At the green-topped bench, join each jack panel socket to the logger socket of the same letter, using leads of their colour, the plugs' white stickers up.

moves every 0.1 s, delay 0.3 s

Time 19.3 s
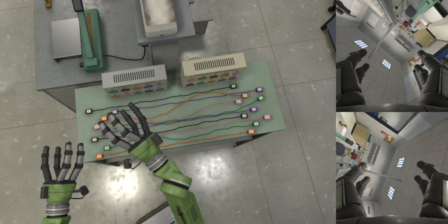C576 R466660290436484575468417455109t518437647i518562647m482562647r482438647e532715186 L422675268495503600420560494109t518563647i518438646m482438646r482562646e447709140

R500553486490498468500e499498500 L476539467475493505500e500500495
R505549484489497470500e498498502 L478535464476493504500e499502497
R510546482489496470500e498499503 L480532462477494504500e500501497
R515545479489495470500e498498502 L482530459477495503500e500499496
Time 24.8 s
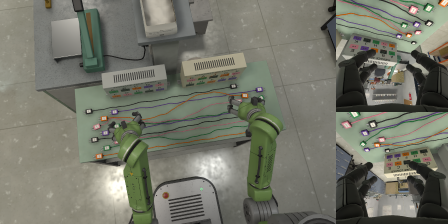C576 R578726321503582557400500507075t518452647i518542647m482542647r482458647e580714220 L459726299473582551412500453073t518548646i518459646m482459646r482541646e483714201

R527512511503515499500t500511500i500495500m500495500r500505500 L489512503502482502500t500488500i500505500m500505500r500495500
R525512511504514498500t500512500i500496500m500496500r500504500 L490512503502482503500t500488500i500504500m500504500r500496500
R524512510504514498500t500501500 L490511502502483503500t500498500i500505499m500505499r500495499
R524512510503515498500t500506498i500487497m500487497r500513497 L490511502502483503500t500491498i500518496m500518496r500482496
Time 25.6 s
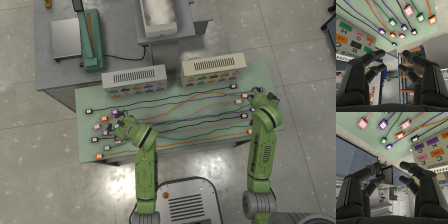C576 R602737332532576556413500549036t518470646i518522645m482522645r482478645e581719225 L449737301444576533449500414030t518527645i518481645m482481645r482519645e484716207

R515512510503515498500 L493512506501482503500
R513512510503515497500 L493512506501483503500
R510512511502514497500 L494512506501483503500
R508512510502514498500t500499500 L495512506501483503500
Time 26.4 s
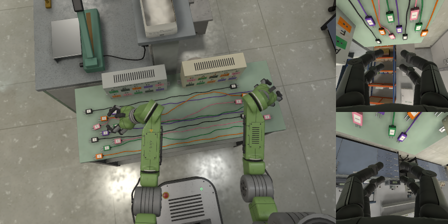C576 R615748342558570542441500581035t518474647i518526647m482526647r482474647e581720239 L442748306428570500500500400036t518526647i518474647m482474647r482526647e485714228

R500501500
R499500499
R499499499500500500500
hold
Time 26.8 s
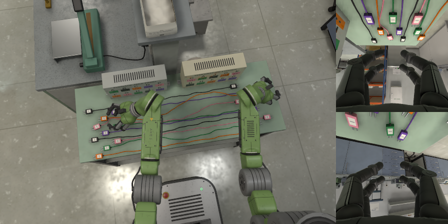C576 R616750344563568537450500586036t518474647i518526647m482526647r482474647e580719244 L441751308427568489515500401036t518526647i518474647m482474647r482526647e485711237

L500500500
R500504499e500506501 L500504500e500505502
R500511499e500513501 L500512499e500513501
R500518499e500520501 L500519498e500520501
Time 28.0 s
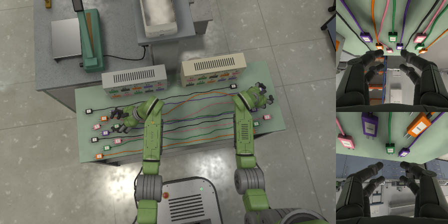C576 R616768344563568537450500586036t518474647i518526647m482526647r482474647e580735244 L441768308427568489514500401036t518526647i518474647m482474647r482526647e485726238

L500500499
L500500498
hold
hold
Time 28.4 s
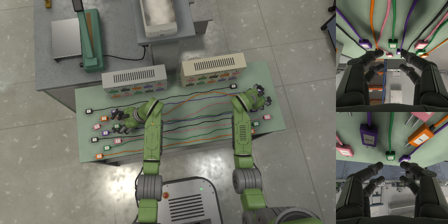C576 R616772344563568537450500586036t518474647i518526647m482526647r482474647e579742244 L441772308428568489514500401036t518526647i518474647m482474647r482526647e485733238

R504507500 L497507498501499500500
R507515500 L494515497501498500500
R506518500 L495517497500498500500
R504515500 L497515498
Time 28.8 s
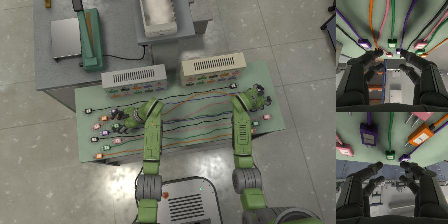C576 R616772344563568537450500586036t518474647i518526647m482526647r482474647e579741244 L441772308428568489514500401036t518526647i518474647m482474647r482526647e485733237

R502509499 L499508499
R500502499 L500503499
hold
hold
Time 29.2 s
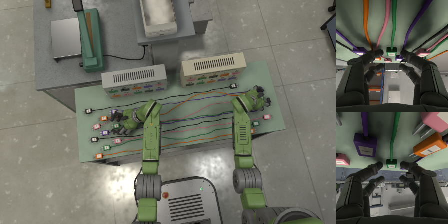C576 R618780345563568537450500586036t518474647i518526647m482526647r482474647e580743244 L439780307428568488517500401035t518526647i518474647m482474647r482526647e484735238

Rt500503500i500497500m500497500r500503500 Lt500498500i500503500m500503500r500497500
Rt500505500i500495500m500495500r500505500 Lt500495500i500505500m500505500r500495500
Rt500505500 Li500505500m500505500r500495500
Rt500505500i500495500m500495500r500505500 Lt500495500i500505500m500505500r500495500
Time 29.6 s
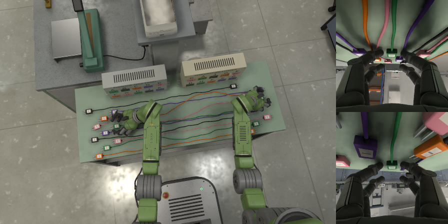C576 R618780344563568537450500586035t518474647i518526647m482526647r482474647e580743244 L439780307428568488517500401035t518526647i518474647m482474647r482526647e484735238

Rt500505500i500495500m500495500r500505500 Lt500495500i500505500m500505500r500495500
Rt500505500i500495500m500495500r500505500 Lt500495500i500505500m500505500r500495500
Rt500502500i500495500m500495500r500505500 Lt501495500i500505500m500505500r500495500
Rt500499500i500500499m500495500r500505500 Lt501499500i500501500m500505500r500495500
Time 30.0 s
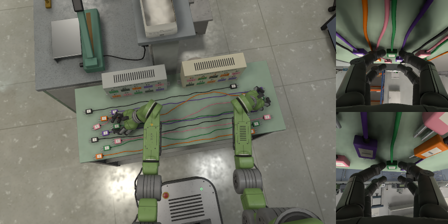C576 R618780344563568537450500586025t518480647i518521647m482521647r482479647e580743244 L439780307428568488517500401027t518522647i518479647m482479647r482521647e484735238

Ri500500499m500495500r500505500 Lm500505500r500495500
Rm500495500r500505500 Lm500505500r500495500
Rm500495500r500505500 Lm500505500r500495500
Rm500495500r500505500 Lm500506500r500495500
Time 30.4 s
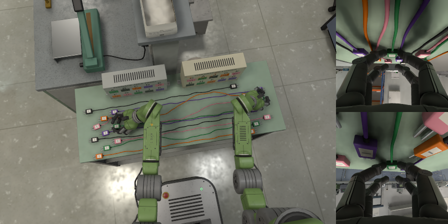C576 R618780344563568537450500586022t518481647i518519647m482514647r482486647e580743244 L439780307428568488517500401021t518519647i518482647m482486647r482514647e484735238

Rm500495500r500505500 Lm500506500r500495500
Rm500495500r500505500 Lm500506500r500494500
Rt500508497i500490497m500490495r500510495 Lm500506500r500494500
Rt500514495i500482494m500484491r500516491 Lm500507499r500493499
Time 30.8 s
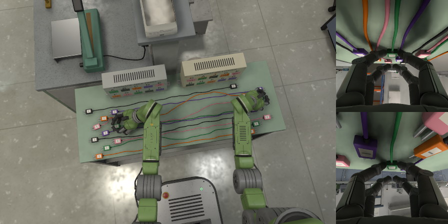C576 R618780344563568537450500586022t518481647i518519646m482508647r482492647e580743244 L439780308428568488517500401022t518519647i518481647m482492647r482509647e484735238

Lt500494498i500509497m500509496r500491496
Lt500484494i500523491m500523487r500478487
Ri500483493m500485492r500515492 Lt500475489i500534483m500534477r500467477
Ri500482493m500484492r500516492 Lt500473487i500535480m500536474r500464475
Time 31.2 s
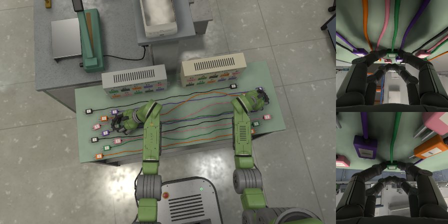C576 R618780344563568537450500586019t518483646i518518646m482506646r482494646e580743244 L439780308428568488517500401022t518519647i518481647m482494649r482507648e484735238

Rt500513495i500481492r500517491 L500499499
R499494499i500480492m500483491 L500495499
R498488499m500482491r500518491 L500489500501501500500m500535475
R495481498500497500500t500514494i500479491m500482490r500518490 L501482501500505500500
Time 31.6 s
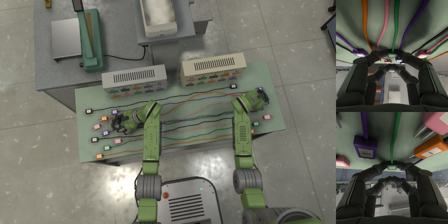C576 R618780344563568537450500586018t518484646i518518646m482505646r482495646e580743244 L439780307428568488517500401017t518517647i518484646m482495647r482505647e484735238

R490476498500493500500m500481489r500519489 L504477502500509500500
R482475498500489500500t500515494i500478491m500480489r500520489 L507476503500513500500
R475478499500487500500i500477490 L509478506500517500500
R469484500500486500500t500516493m500479488r500521488 L511484509500519500500
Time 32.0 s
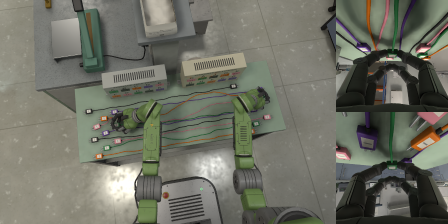C576 R616774344562568539447500585018t518484646i518517646m482505646r482495646e580742244 L440774308427568492511500401017t518517646i518484646m482496647r482505647e484734237

R465491500500485500500i500476489 L512490511500519500500
R463497500500485500500t500517493m500478487r500522487 L513496511500519500500
R462499500500485500500i500475489m500477487r500523487 L513498511501519500500
R463499499500485500500t500518492i500474488m500477486r500523486 L514500511501519500500
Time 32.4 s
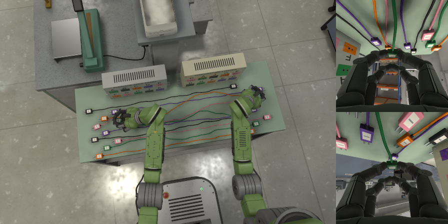C576 R607766345555568549433500575018t518484646i518517646m482505645r482495645e579742239 L444767312427568508490500401017t518517646i518484646m482496647r482505647e485735230

R464499499500485500500m500476486r500524486 L514500511500519500500
R463500500500485501500t500519491i500473487m500476485r500524485 L514500511500519500500
R463500500500485501500i500472487m500475485r500525485 L514499512500519500500
R463499500500485500500i500472486m500474484r500526484 L513500512500519500500
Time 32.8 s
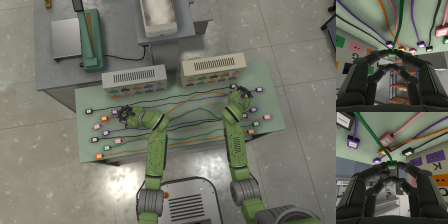C576 R588766345541568561417501555017t518484646i518517646m482505645r482495645e577743234 L450766318434568530459500409017t518517646i518484646m482496647r482505647e486738224

R463499500500485500500t500520491i500471486 L513499511501519500500
R463499499500485501500i500470485m500473483r500527483 L514500510501519500500
R463499499500485501500 L514499510500520500500
R464499499500485500500t500521490i500469484m500472482r500528482 L513499510500520500500
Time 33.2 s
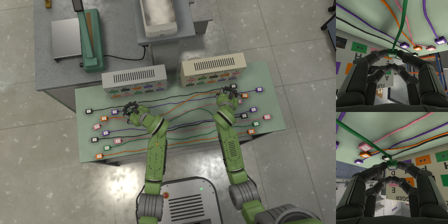C576 R572766346526568568407501535017t518484646i518517646m482505645r482495645e576743231 L457766324445568548435500424017t518517646i518484646m482496647r482505647e486740220

R465500500500484500500 L512500510500519500500
R470502502500484500500t500522489i500468483m500471481r500529481 L510502510500519500500
R476504505500485500500t500523489i500466482m500469480r500531480 L508505510500519500500
R484508506500486501500 L505509509500519499500
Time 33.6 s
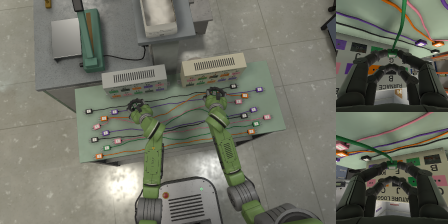C576 R555766346510568572401501514017t518484646i518517646m482505645r482495645e575743231 L463766330461568562416500446017t518517646i518484646m482496647r482505647e485741216

R490511506501487501500 L503511507501518499500
R495510504501490500500 L501509504501513500500
R499506502500493500500 L500506502500508500500
R501503500 L499501501500504500500
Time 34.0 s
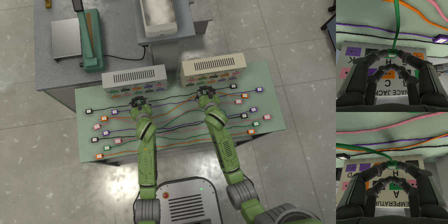C576 R545769348494569573400500492017t518484646i518517646m482505645r482495645e574744232 L466769335480569570404501472017t518517646i518484646m482496647r482505647e483742215

hold
hold
R500499499
R500499500 L500500499
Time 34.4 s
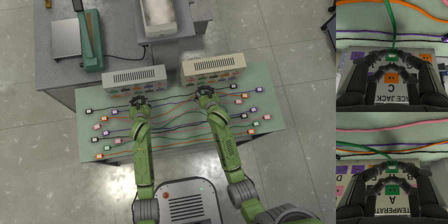C576 R544771349488568572401500483017t518484646i518517646m482505645r482495645e575745232 L466771336487568572402501482017t518517646i518484646m482496647r482505647e482743215

R500501503501500500500 L500502502501500500500
R500504507 L500504505
R500503507501500500500 L499503507501499501500
R499501506 L499501507
R499500505 L499500505
R499499505501500501500 L500498504501500500500
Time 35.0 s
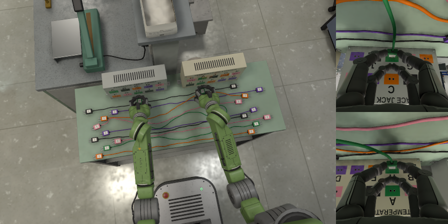C576 R544772351488568572401500483017t518484646i518517646m482505645r482495645e575745233 L466772337487568572402501482017t518517646i518484646m482496647r482505647e482743216

R500498503506500501500 L500499503506500501500
R500499501511500502500 L500500501511500502500
R500500498516500503500 L500500498516500503500
R501499497519501503500 L501499497518500503500
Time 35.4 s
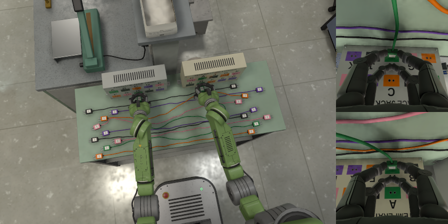C576 R544773354488567573401500483017t518484646i518517646m482505645r482495645e574745236 L466773340486567573402500481017t518517646i518484646m482496647r482505647e482743218

R501500496519501503500 L501500497519500503500
R500500497518500503500 L501500497518500503500
R500499499512499502500 L501499499512501502500
R499498501 L500498501506501501500
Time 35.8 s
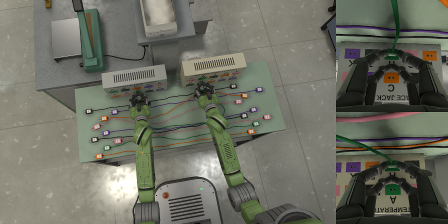C576 R544772354486550585401500484017t519484646i518517646m482505645r482495645e576749228 L466772340484550585402500481017t518517646i518484646m482496647r482505647e483747210

R499498504502500500500 L499498504
R499498507 L499498507
R499498509 L499498510
R498499510 L498498512
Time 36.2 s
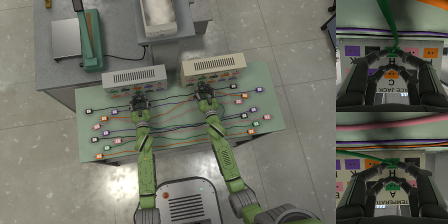C576 R544772354484535592401500483017t519484646i518517646m482505645r482495645e578752223 L466772340483535592402500482017t518517646i518484646m482496647r482505647e483750205

R498499511 L498499511
R498499512 L499499511
R498499512 L499500511
R498499511
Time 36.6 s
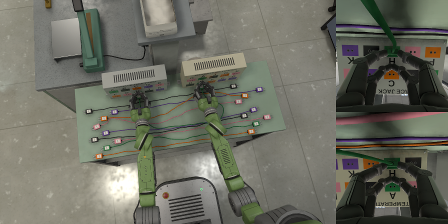C576 R543772356485535593401501483017t519484646i518517646m482505645r482495645e577752225 L465772342483534592402500482017t518517646i518484646m482496647r482505647e483750208

R499499507 L499500507
R499499504 L500500504
R499499504 L500500503
hold
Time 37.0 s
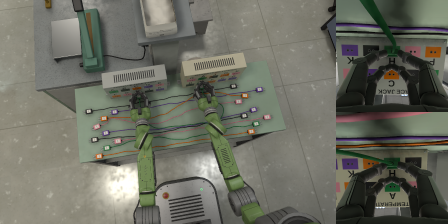C576 R543772356485535592401501483017t519484646i518517645m482505645r482495645e577752226 L465772342483535592402500482017t518517646i518484646m482496647r482505647e483750209

hold
R500499504t500518492i500474488m500476486r500524486 L500500503t500481491i500527487m500528482r500472483
R500499502t500506498i500491497m500491496r500509496 L500500502t500493498i500510497m500510496r500490496
R500498501t500499500i500500501m500501500r500499500 L500499501t500501500i500500501m500499500r500501500
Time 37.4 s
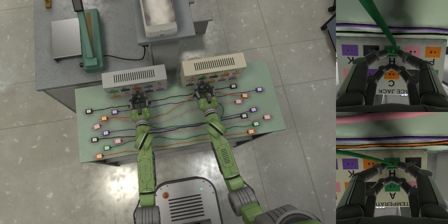C576 R543772356485535592401501483017t519484646i518517645m482505645r482495645e577752225 L465772342483534592402500482017t518517646i518484646m482496647r482505647e483750208

R500497499500500501500t500499500i500501500m500501500r500499500 L501499499500500500500t500501500i500499500m500499500
R501493497496500500500t500498500i500501500m500501500r500499500 Lt500501499i500499499m500499499r500501499
R502488493491501499500i500501499m500502499r500498499 L500499499t500501499i500498499m500499499r500502499
R504485488486500498500t500497499i500503499m500503499r500497499 Lt500505500i500494500m500494500r500506500
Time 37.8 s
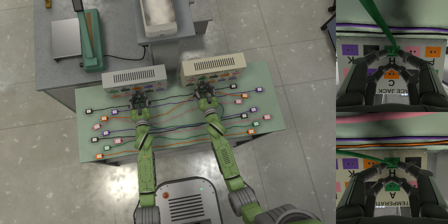C576 R543772356484534593401500483020t519482646i518519646m482507646r482493646e577752225 L465772342483534592402500482020t518519647i518483647m482494648r482507648e483750207

R506483486483500497500t500498500i500503500m500509500r500491500 Lt500512501i500488501m500484500r500517500
R511485488481500497500i500501501m500511501r500489501 Lt500510501i500491501m500482500r500517500
R515490491480500497500t499501501i500499501 Lt500504500i500495500m500486499
R518494495480499497500m500505501 Lt500498500i500501500m500493499
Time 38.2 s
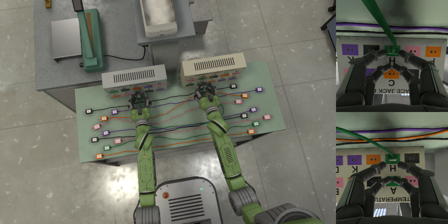C576 R544768353485545588401500484023t519481646i518520646m482508645r482492645e577749225 L465772342483534592402500482025t518521646i518480646m482492647r482509647e483750207

R521497498480499496500 Lt500496500
R525499499479500496500r500499500
R528499501479500497500m500501500
R530499503480500497500t500499500
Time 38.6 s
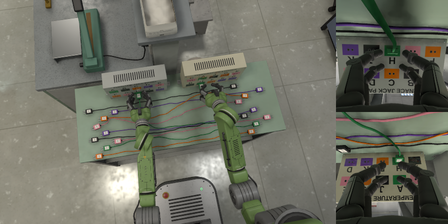C576 R551764349488571569401500483024t518480647i518521646m482519646r482481646e576743232 L465772342483534592402500482040t518529647i518473647m482474647r482526647e483750207

R533500505481500496500
R534501507481500496500
R532501508480499496500
R529502508480499496500
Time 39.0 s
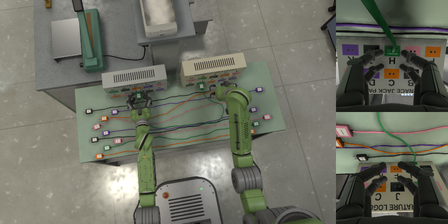C576 R563765349492589545401500483024t518480647i518520646m482520646r482481646e577734246 L465772342483534592402500482036t518526647i518474647m482474646r482526647e483750207

R526503508481500497500
R523504508481500497500
R520506507481500496500
R516509507484500496500
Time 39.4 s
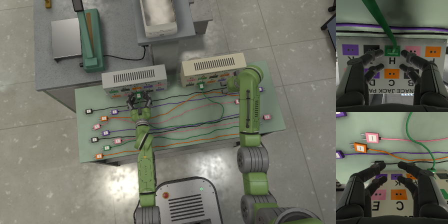C576 R577766353497598517402500482025t518480647i518520646m482520646r482480646e580722264 L466772342483534592402500482036t518526647i518474647m482474646r482526647e483750207

R512511506487499497500e503481535 Le500499501
R507508503493499498500e502493522 Le500498501
R502504500e500501508
R500501499e499504502 Le500499502
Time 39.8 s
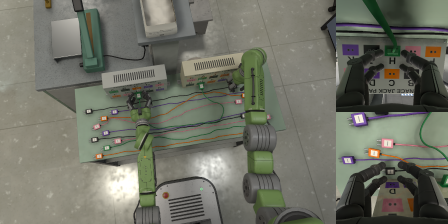C576 R585771355501600490402500482025t518480647i518520646m482520646r482480646e582708282 L466772342483534592402500482036t518526647i518474647m482474646r482526647e483750207

R499500498
R499499498500500500500
hold
hold
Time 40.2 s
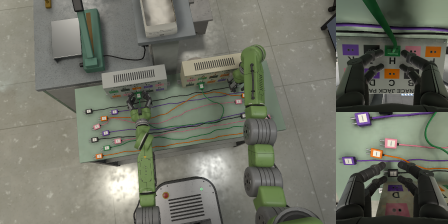C576 R587773356503599486402500481025t518480647i518520646m482520646r482480646e583707287 L466772342483534592402500482036t518526647i518474647m482474646r482526647e483750207

hold
L500499499
hold
R500498498
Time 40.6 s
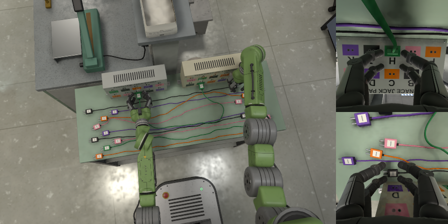C576 R587773356503599486402500481025t518480647i518520646m482520646r482480646e583707287 L466772342483534592402500482036t518526647i518474647m482474646r482526647e483750207

hold
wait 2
R499502499503500500500
R499505499505500501500
R498511498507500502500
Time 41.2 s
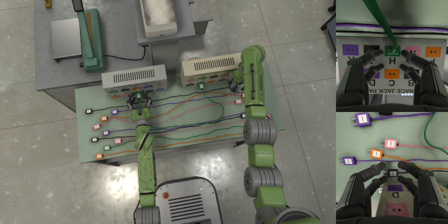C576 R587773356503599486402500481025t518480647i518520646m482520646r482480646e583707287 L466772342483534592402500482036t518526647i518474647m482474646r482526647e483750207

R498515498508500502500
R499516497506500501500
R500512498
R501506497498498499500
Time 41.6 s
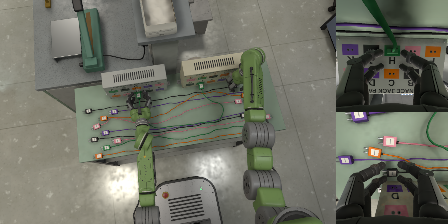C576 R586775356501600493402500481025t518480647i518520646m482520646r482480646e583712283 L466772342483534592402500482036t518526647i518474647m482474646r482526647e483750207

R501501495495494499500
R502499491492491498500r500499501
R503499488492488498500r500499501
R504499486495487498500
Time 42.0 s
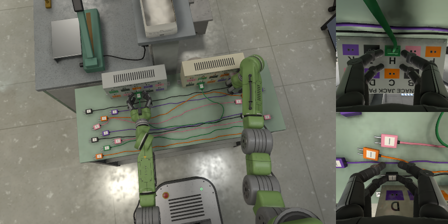C576 R586781356501600497402500480025t518480647i518520646m482520646r482481646e583717281 L466772342483534592402500482036t518526647i518474647m482474646r482526647e483750207

R504500485498487499500r500499501
R504500485499487500500
R504500486499487500500
R503500488500489500500
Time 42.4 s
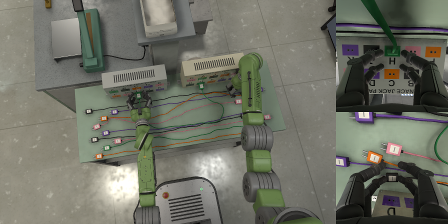C576 R588780352505599488407500464025t518480647i518520646m482520646r482480646e583715282 L466772342483534592402500482036t518526647i518474647m482474646r482526647e483750207

R502500491500492500500
hold
hold
hold
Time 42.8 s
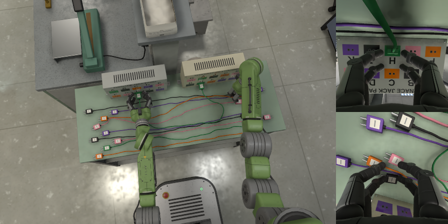C576 R589780347507599488414500449025t518480647i518520646m482520646r482479647e583720276 L466772342483534592402500482036t518526647i518474647m482474646r482526647e483750207

R500495498502500501500t500494500i500506500m500507500r500494500 L500495496497499499500
R501489498505500503500m500508500r500492499 L501489492492499498500
R501481497508501505500m500506500r500494499 L502485486488499498500e500493501
R501476497510503507500m500502500r500498500 L501486480486498498500e500494501
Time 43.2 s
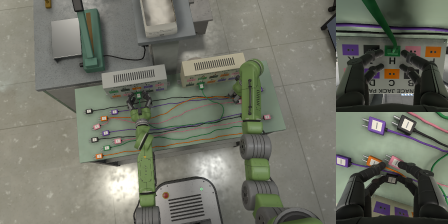C576 R590780346507599489417500445025t518480647i518520646m482520646r482479647e583720275 L466772342483534592402500482036t518526647i518474647m482474646r482526647e483750207

R501478498512506507500e506509482 L498489478487495497500
R501483498512510507500m500499500r500501500 L495495478489492497500
R500490498512512507500 L490499481492489498500
R500494498512513506500 L486499484493487498500
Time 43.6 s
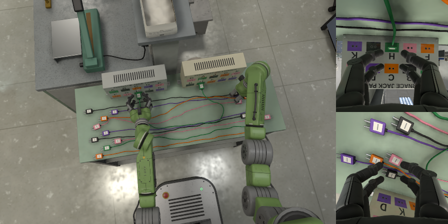C576 R590773345500600500416500446036t518474647i518526647m482527647r482473646e584722269 L466767337483549586402500480036t518526647i518474647m482474646r482526647e483747206

R500497497511514505500 L484500486494486498500
R499497497512514504500 L483499487494487498500
R499498497512514503500 L482499487494487497500
R499498497512514502500 L481499487495487497500
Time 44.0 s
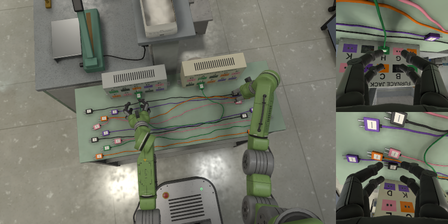C576 R590769346493598516409500459037t518474647i518526647m482526646r482473646e586728260 L463766329474559577405500468036t518526647i518474647m482474646r482526647e483745206

R498499497512515502500 L482500487497487499500
R498499496511515502500 L482499487499487500500
R498499496509516501500 L482500486499487500500
R497499497507517500500 L482500486499487500500
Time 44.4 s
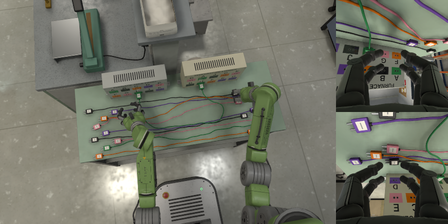C576 R590767345494593537402500482037t518474647i518526647m482526646r482474646e585735249 L454766322462567563415501448036t518526647i518474647m482474646r482526647e483743208

R497499498505518499500 L483500486500487500500
R497499498505518499500 L483499486500487500500
R496499498505518499500 L483499486500486500500
R496499498505518498500 L483499486500486500500
